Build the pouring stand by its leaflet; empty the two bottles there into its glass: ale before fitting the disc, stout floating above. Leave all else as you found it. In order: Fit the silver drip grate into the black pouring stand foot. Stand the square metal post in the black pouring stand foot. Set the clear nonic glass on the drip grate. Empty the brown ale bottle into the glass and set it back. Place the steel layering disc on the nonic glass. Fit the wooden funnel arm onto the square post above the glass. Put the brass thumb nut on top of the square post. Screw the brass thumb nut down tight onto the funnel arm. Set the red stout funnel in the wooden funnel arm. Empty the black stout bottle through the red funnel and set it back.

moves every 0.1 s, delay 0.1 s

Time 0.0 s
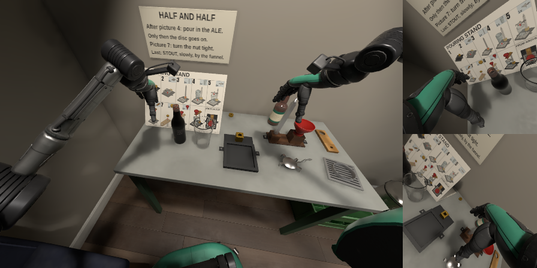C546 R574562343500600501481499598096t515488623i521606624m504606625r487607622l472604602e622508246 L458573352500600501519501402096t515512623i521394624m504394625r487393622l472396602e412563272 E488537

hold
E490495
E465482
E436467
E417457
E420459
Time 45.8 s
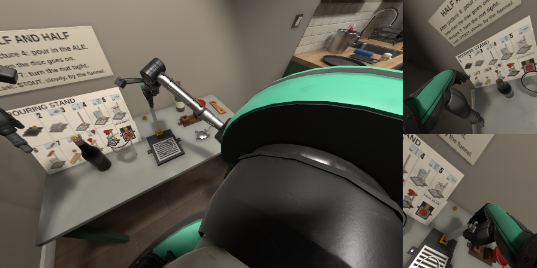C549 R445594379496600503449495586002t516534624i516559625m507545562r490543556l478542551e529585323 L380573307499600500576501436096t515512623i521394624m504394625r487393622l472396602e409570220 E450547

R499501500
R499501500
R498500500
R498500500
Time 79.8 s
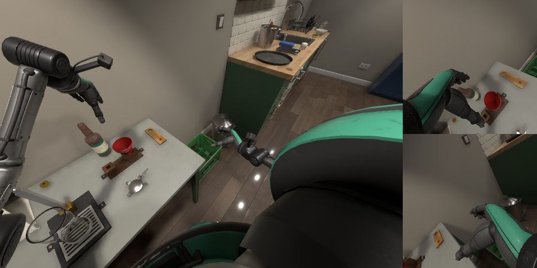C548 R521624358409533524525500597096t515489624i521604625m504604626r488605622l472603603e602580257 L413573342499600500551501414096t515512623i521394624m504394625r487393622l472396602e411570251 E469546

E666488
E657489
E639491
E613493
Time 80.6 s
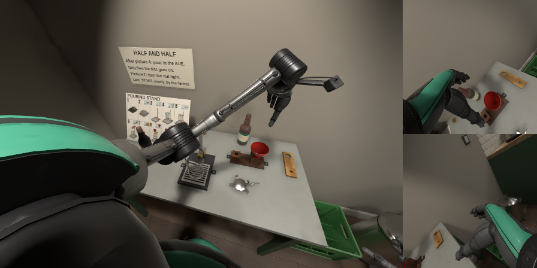C544 R626626259485533593599500516096t515489624i521604625m504604626r488605622l472603603e565582145 L569575351500600501441501419096t515512623i521394624m504394625r487393622l472396602e484571317 E536541

hold
hold
hold
hold
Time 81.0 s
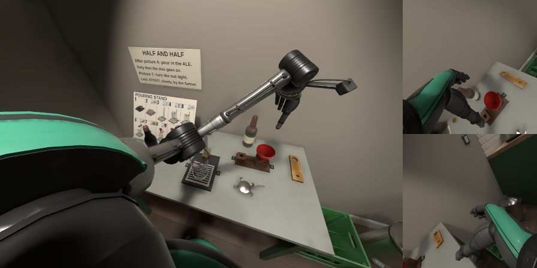C544 R626626256488533594599500513096t515489624i521604625m504604626r488605622l472603603e563582143 L572575350500600501439501421096t515512623i521394624m504394625r487393622l472396602e486572318 E537541

L502506498500504498500t500497501i500503501m500504500r500504500l500503502e493502502
L504512497500508496500t500496501i500505501m500505500r500505500e488506502
L507519494500512494500t500495501m500505500r500505500l500503502
L510522492500515491500i500502500m500501500r500503500l500502501
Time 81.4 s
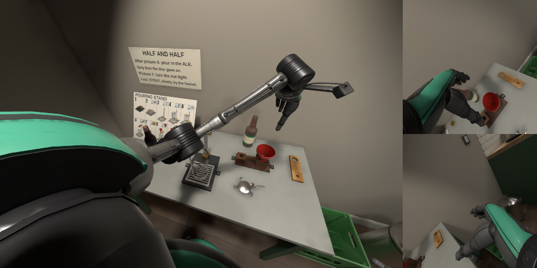C543 R626626256488533594599500513096t515489624i521604625m504604626r488605622l472603603e563582143 L573578349502600501435502424096t515510624i521398625m504397625r488397622l472398604e484573318 E537541

L512520491500516488500t500493501i500503500m500502500l500502501
L513516490500515487500t500499500i500501500
L514511490500513485500
L515507490500512484500
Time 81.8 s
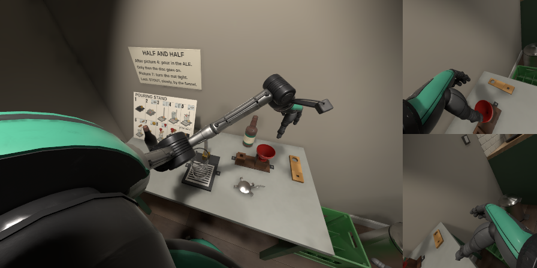C544 R626626256488533594599500513096t515489624i521604625m504604626r488605622l472603603e563582143 L578585345517599499421513440088t515503625i521402625m504400625r488400622l472400605e477580315 E537541

L515502492500510482500
L515497493500508481500
L513493495499506481500
L513489496499505481500
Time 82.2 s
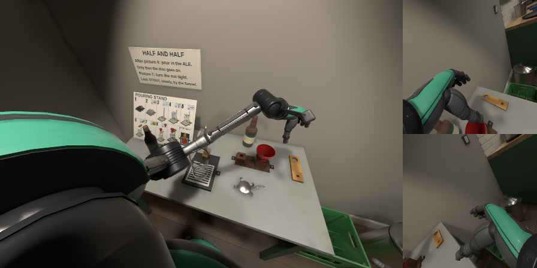C543 R626626256488533594599500513096t515489624i521604625m504604626r488605622l472603603e563582143 L585586342539592495419532452090t515505624i521401625m504400625r488400622l472400605e473586312 E537541

L512486499499504480500
L510485500499502480500
L507483504498500479500
L506481506498499480500
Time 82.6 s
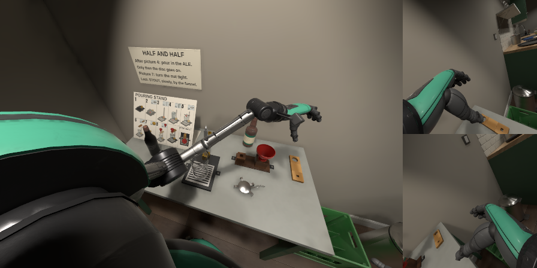C543 R626626256488533594599500513096t515489624i521604625m504604626r488605622l472603603e563582143 L591581341562578492428553456090t515505624i521401625m504400625r488400622l472400605e471589308 E537541

L504481509497497480500
L502480511497496480500
L499482514497495480500
L496482516497494481500
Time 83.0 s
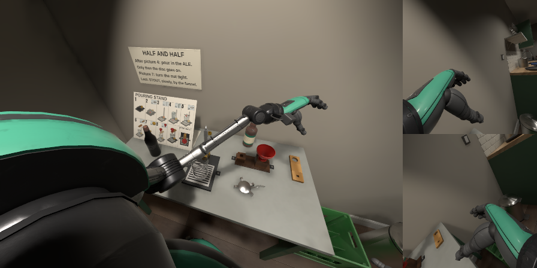C543 R626626256488533594599500513096t515489624i521604625m504604626r488605622l472603603e563582143 L593572344582557491447569452090t515505624i521401625m504400625r488400622l472400605e470592305 E537541

L494484519496493482500
L492486520495492482500
L490489523494490483500
L488492524493489484500
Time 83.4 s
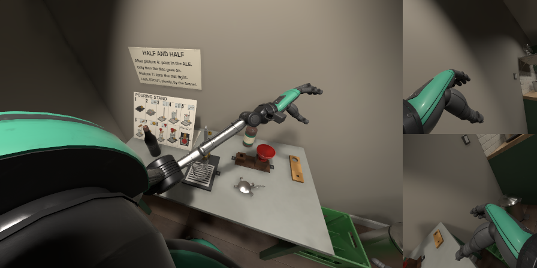C543 R626626256488533594599500513096t515489624i521604625m504604626r488605622l472603603e563582143 L592564351594533497471578444090t515505624i521401625m504400625r488400622l472400605e468593305 E537541

L486495526493489485500
L484500526492489486500
L481505528491488487500
L480510528490487487500
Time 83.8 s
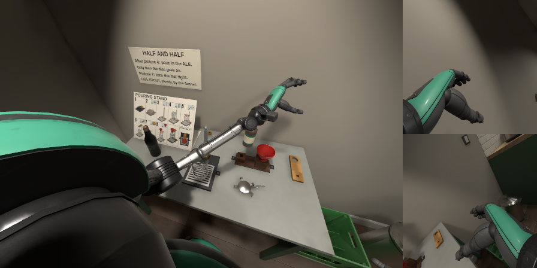C543 R626626256488533594599500513096t515489624i521604625m504604626r488605622l472603603e563582143 L586561362599513510497575434090t515505624i521401625m504400625r488400622l472400605e467594304 E537541

L480515527490487489500
L479520527489487490500
L479526526487487492500
L478532524486487493500
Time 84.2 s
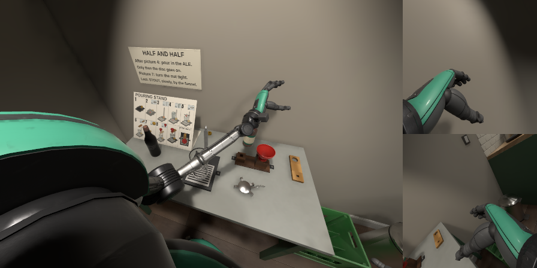C543 R626626256488533594599500513096t515489624i521604625m504604626r488605622l472603603e563582143 L577567374596499527521563425090t515505624i521401625m504400625r488400622l472400605e469597298 E537541

L478538521485488495500e508508480
L478542518484488496500e501505488
L479547515484489497500e494503496
L481550511484491498500e489502502
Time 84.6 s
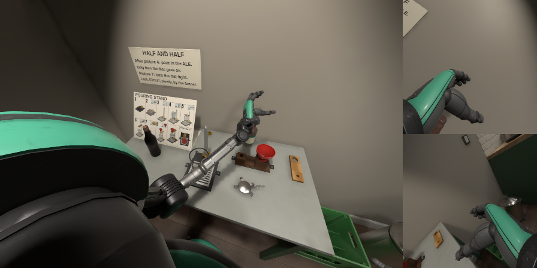C543 R626626256488533594599500513096t515489624i521604625m504604626r488605622l472603603e563582143 L568581384590499543539544419090t515505624i521401625m504400625r488400622l472400605e471600291 E537541

L482552508483493499500e486501505
L483553504483494500500e485500506
L484554499483495501500e485499506
L485554496483496502500e489501500
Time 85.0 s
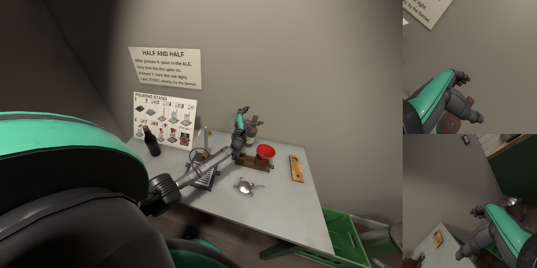C544 R626625256488533594599500513096t515489624i521604625m504604626r488605622l472603603e563582143 L560603388585508552549524416090t515505624i521401625m504400625r488400622l472400605e466600292 E537541

L487552493484498502500e494504494
L489548492485499501500e495504494
L492536493489499501500e495502497
L494522496493499501500
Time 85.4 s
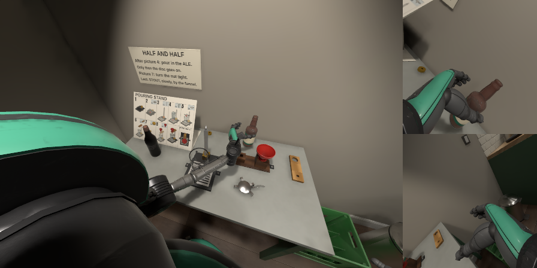C544 R626626256488533594599500513096t515489624i521604625m504604626r488605622l472603603e563582143 L555625385583522552552505415090t515505624i521401625m504400625r488400622l472400605e462601291 E537541

L497511497
L499505498498500500500
hold
hold
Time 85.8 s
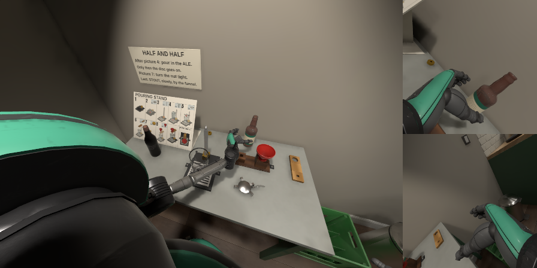C544 R626625256488533594599500513096t515489624i521604625m504604626r488605622l472603603e563582143 L553631384582526551553500415090t515505624i521401625m504400625r488400622l472400605e461602290 E537541

hold
L506502504
L513505508
L521508512
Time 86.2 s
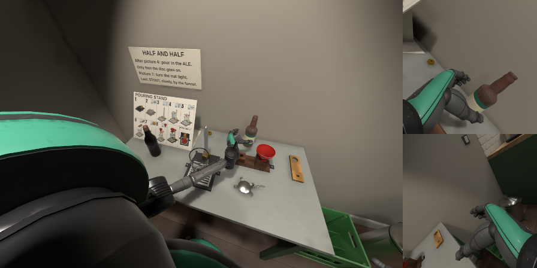C544 R626625256488533594599500513096t515489624i521604625m504604626r488605622l472603603e563582143 L553632385582526551553500415090t515505624i521401625m504400625r488400622l472400605e462601291 E537541

L526510515
L526509516
L523507514
L516505510
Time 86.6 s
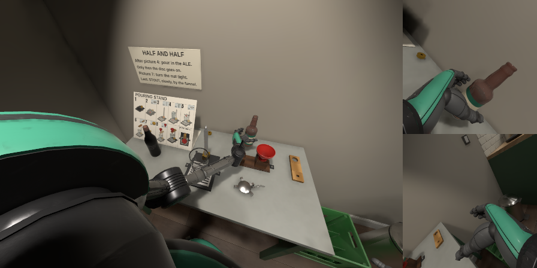C544 R626626256488533594599500513096t515489624i521604625m504604626r488605622l472603603e563582143 L563635390582525551553500415090t515505624i521401625m504400625r488400622l472400605e476596296 E537541

L510503506
L504502503500499501500
hold
hold
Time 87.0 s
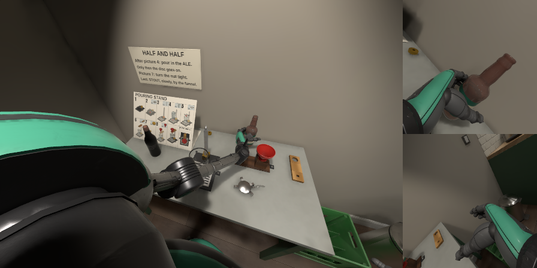C544 R626625256488533594599500513096t515489624i521604625m504604626r488605622l472603603e563582143 L568637393582525551553500415090t515505624i521401625m504400625r488400622l472400605e484590300 E537541

hold
Lt500495500i500505500m500505500r500505500l500501501
hold
Lt500495500i500505500m500505500r500505500l500503501
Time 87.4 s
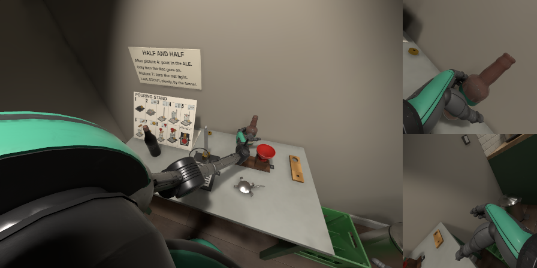C544 R626625256488533594599500513096t515489624i521604625m504604626r488605622l472603603e563582143 L568637393582526552553500416090t515505624i521401625m504401625r488400622l472400605e485590300 E537541

Lt500495500i500505500m500505500r500505500l500505502
Lt500495500i500505500m500505500r500505500l500505502
Lt500495500i500505500m500505500r500505500l500506502
Lt500496500i500505500m500505500r500505500l500505501
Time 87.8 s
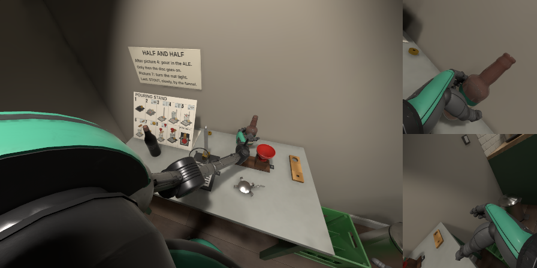C544 R626625256488533594599500513096t515489624i521604625m504604626r488605622l472603603e563582143 L568637393582526552554500416073t515497624i521410625m504409625r488408622l473409609e485590300 E537541

Lt500496500i500505500m500505500r500505500l500503500
Lt500496500i500505500m500505500r500505500l499499499
Lt500496500i500505500m500505500r500505500l499493498
Lt500496500i500505500m500505500r500505500
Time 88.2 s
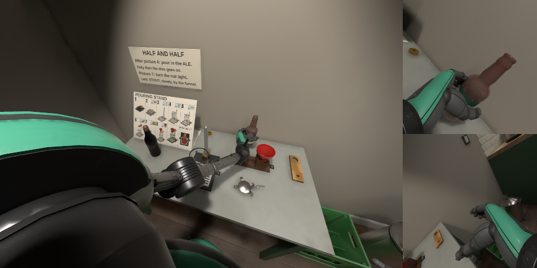C544 R626625256488533594599500513096t515489624i521604625m504604626r488605622l472603603e563582143 L568637393582526552554500416062t515492624i521416625m504415625r488415622l473417611e485590300 E537541

Lt500496500i500505500m500505500r500505500
Lt500496500i500505500m500499500r499500500
Lt499500500i500501500m500499500r500499500
Lt500486499i500505499m500504499r500502500
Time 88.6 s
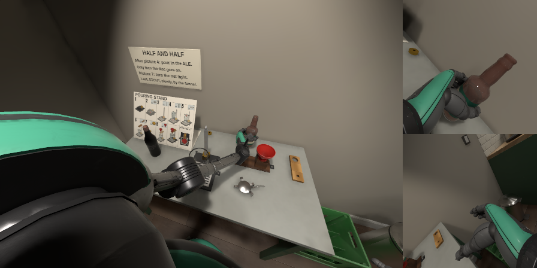C544 R626625256488533594599500513096t515489624i521604625m504604626r488605622l472603603e563582143 L568637393582526552554500416055t515490624i521421625m504419625r487419622l473412609e485590300 E537541

Lt502472495i500513498m500509498r500504500l500499500
Lt503462490i500519496m500511497r500505499
Lt503464491i499519496m500511498r500506499
Lt502465491i499522496m500514498l500501500
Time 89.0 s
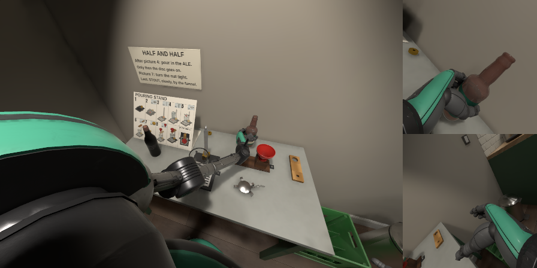C544 R626625256488533594599500513096t515489624i521604625m504604626r488605622l472603603e563582143 L568637393582526552553500416049t516485624i521422625m504419625r487418622l473411609e485590300 E537541

hold
Ll500501500
Ll500502500
hold
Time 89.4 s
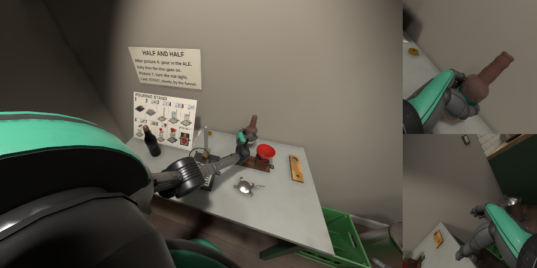C544 R626625256488533594599500513096t515489624i521604625m504604626r488605622l472603603e563582143 L568637393582526552554501416049t516485624i521423625m504420626r487419621l473412609e485590300 E537541

hold
Lt501465490r501506500l500501500
hold
hold
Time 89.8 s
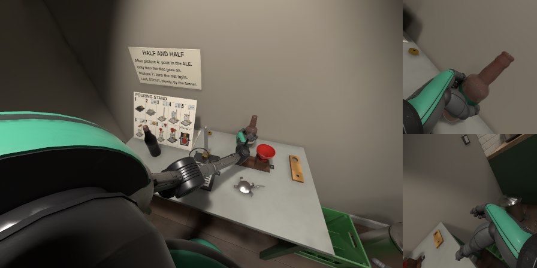C543 R626625256488533594599500513096t515489624i521604625m504604626r488605622l472603603e563582143 L568637393582526552554500416049t516485624i521423625m504420626r487419621l473414609e485590300 E537541

Lt500465491l500501500
L500501500
hold
hold
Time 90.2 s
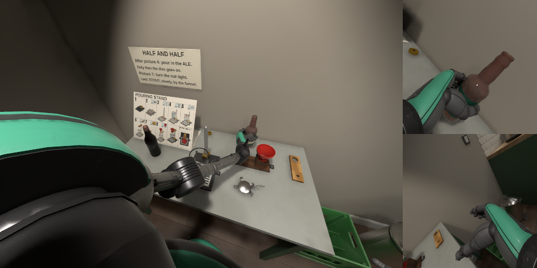C543 R626625256488533594599500513096t515489624i521604625m504604626r488605622l472603603e563582143 L568637394582526552554500416049t516485624i521423625m504420626r487419622l473416609e485590300 E537541

hold
hold
hold
L499494500
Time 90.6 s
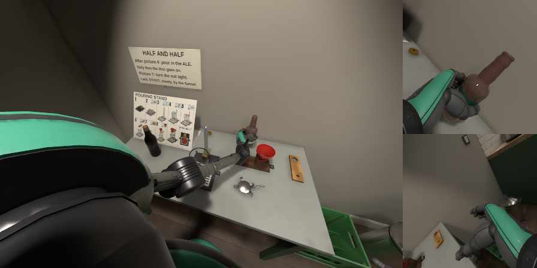C543 R626625256488533594599500513096t515489624i521604625m504604626r488605622l472603603e563582143 L568637393582526552554501416049t516485624i521423625m504420626r487419622l473416609e485590300 E537541

L500485499500501500500
L502469496503502504500
L503456490506503508500e479514490
L499449486509503512500e473512494
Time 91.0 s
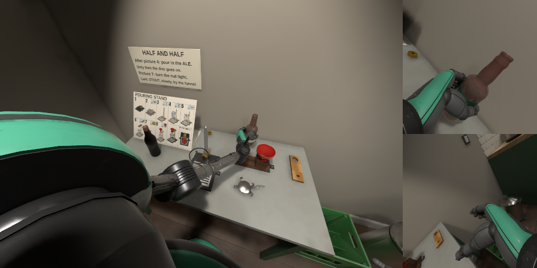C544 R626625256488533594599500513096t515489624i521604625m504604626r488605622l472603603e563582142 L568632392581527551553502415049t514485624i520423625m504420626r487418622l473416609e481593297 E537541

L494449485510504514500e470509499
L486451488510505515500e467507502
L478454491510505516500e463505505
L469457495511505516500
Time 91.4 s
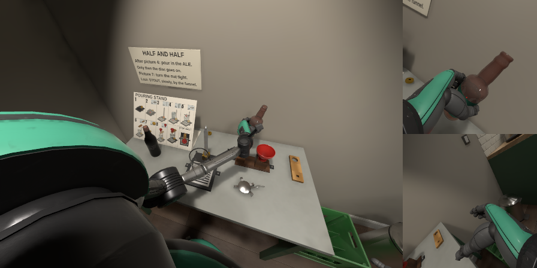C543 R626626256488533594599500513096t515489624i521604625m504604626r488605622l472603603e563582143 L566613387578537551546522414049t514485624i520423625m504420626r487419622l473416609e469598296 E537541

L462460496511505516500
L456464499511505515500
L452468500510505515500
L448474501510505515500
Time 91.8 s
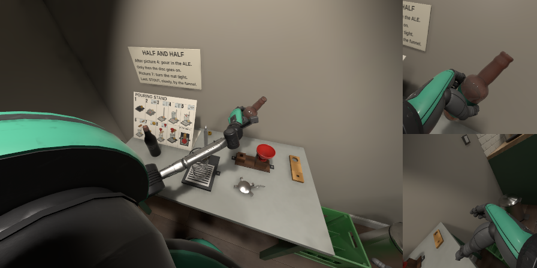C544 R626626256488533594599500513096t515489624i521604625m504604626r488605622l472603603e563582143 L551598385572546552533543416049t514485624i520423625m504420626r487419622l473416609e450597300 E537541

L446478501510504515500
L444482502509504514500
L443485502509504514500
L442490501509504514500
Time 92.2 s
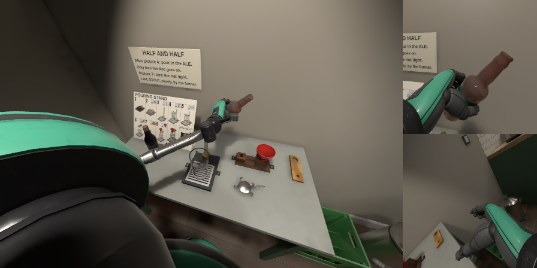C544 R626626256488533594599500513096t515489624i521604625m504604626r488605622l472603603e563582143 L530589385565554553517558421049t514485624i520423625m504420626r487419622l473416609e426587304 E537541

L443494500509503514500
L447498499508503513500
L452502498508503512500
L455505496508503512500
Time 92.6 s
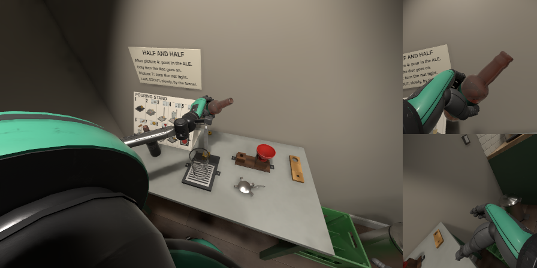C544 R626625256488533594599500513096t515489624i521604625m504604626r488605622l472603603e563582143 L508587385557559557501569428049t515485624i520423625m504420626r487419622l473416609e404568302 E537541

L456509493508503513500
L455513491508503513500
L454520488507503512500
L455526484506502510500
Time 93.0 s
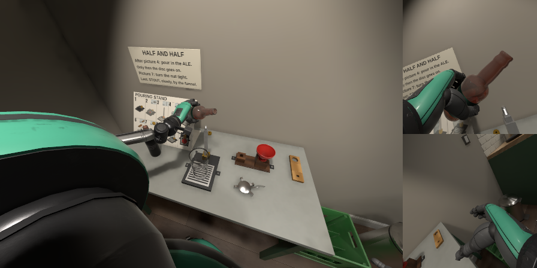C544 R626626256488533594599500513096t515489624i521604625m504604626r488605622l472603603e563582143 L490591382550562560485575436049t515485624i520423625m504420626r487419622l473416609e394560291 E537541

L461533480505501507500e501531443
L467537478503501505500e506529448
L475540476501500503500
L480538476
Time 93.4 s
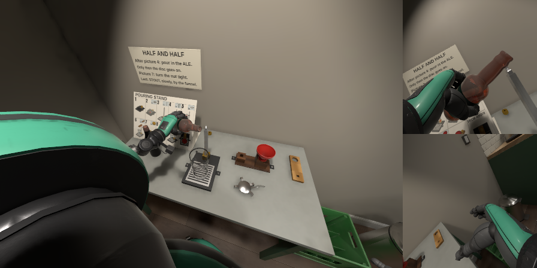C544 R626625256488533594599500513096t515489624i521604625m504604626r488605622l472603603e563582143 L474604375546562563475577442049t515485624i520423625m504420626r487419622l473416609e393571269 E537541

L488528481
L494518488
L498508494
L499503496
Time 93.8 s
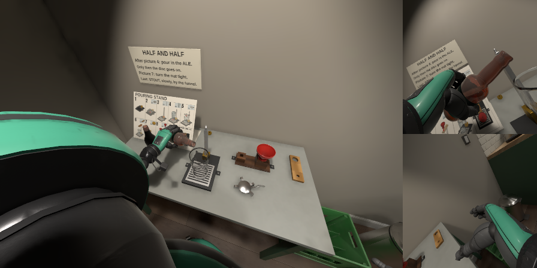C544 R626625256488533594599500513096t515489624i521604625m504604626r488605622l472603603e563582143 L468616367545563564475577442049t515485624i520423625m504420626r487419622l473416609e391569265 E537541

hold
L500499499
L500499500500500501500
hold
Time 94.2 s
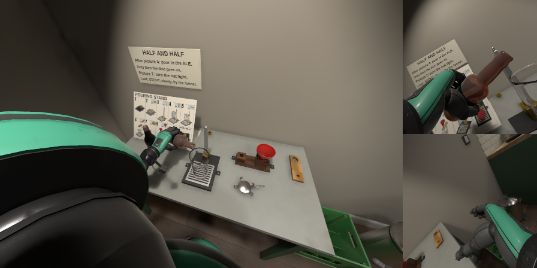C544 R626625256488533594599500513096t515489624i521604625m504604626r488605622l472603603e563582143 L468617366545563564474577442049t515485624i520423625m504420626r487419622l473416609e391568265 E537541

L500498500
hold
hold
hold
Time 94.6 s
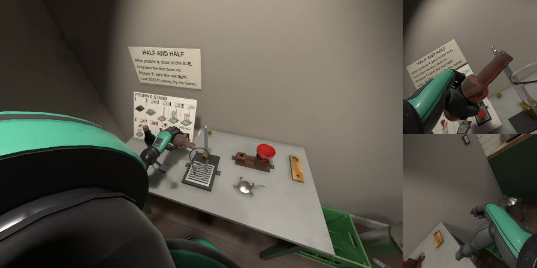C544 R626625256488533594599500513096t515489624i521604625m504604626r488605622l472603603e563582143 L468617367545563564474577442049t515485624i520423625m504420626r487419622l473416609e391569265 E537541

L500498499
hold
hold
hold
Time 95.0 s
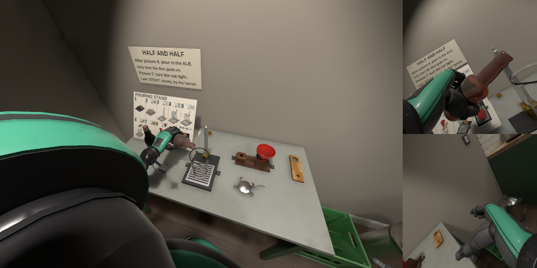C544 R626625256488533594599500513096t515489624i521604625m504604626r488605622l472603603e563582143 L468617366545563564474577442049t515485624i520423625m504420626r487419622l473416609e391569265 E537541

L500497500502500503500
L501496501505500505500
L501495501506500506500
L501495500506500506500
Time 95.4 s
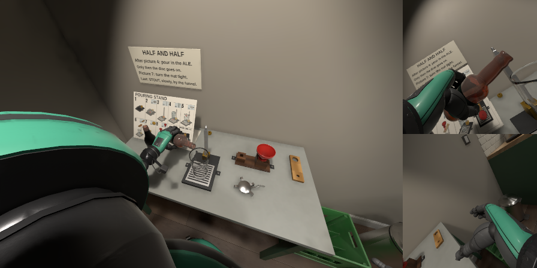C544 R626625256488533594599500513096t515489624i521604625m504604626r488605622l472603603e563582143 L468616367542563566471578444049t515485624i520423625m504420626r487419622l473416609e391569264 E537541

L501494500505501506500
L502495500505501505500
L502496500504500504500
L502497500503500504500i500520496m501513496r500506498l500501500
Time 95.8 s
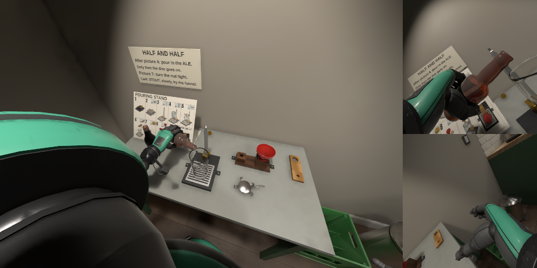C544 R626625256488533594599500513096t515489624i521604625m504604626r488605622l472603603e563582143 L468615367538561570465579450049t515485624i520423625m504420626r487419622l473416609e392570264 E537541

L502498499503500503500
L502499499502500502500
L501499499501500502500
hold
